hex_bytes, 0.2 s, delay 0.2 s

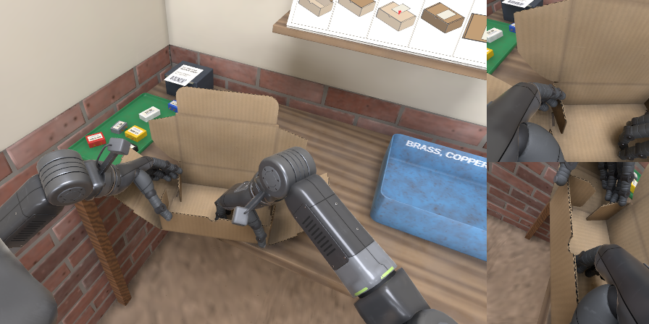R 21 588 428, 12 99 -9, -78 15 61, 96, tips 16 -7 123, 21 106 124, 4 105 126, -13 107 122, -28 103 103. L -126 541 486, 70 72 -4, 2 -8 -100, 96, tips 15 18 120, 22 -114 121, 3 -113 122, -12 -113 118, -28 -110 98. Base. Camera 614, 3 68 74, 100 -4 0

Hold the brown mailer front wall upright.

8008008008008008000058008008008008008008008008008008008008008008008317EF85894B81D701000800800800800800800800800800800800800800800800800800800
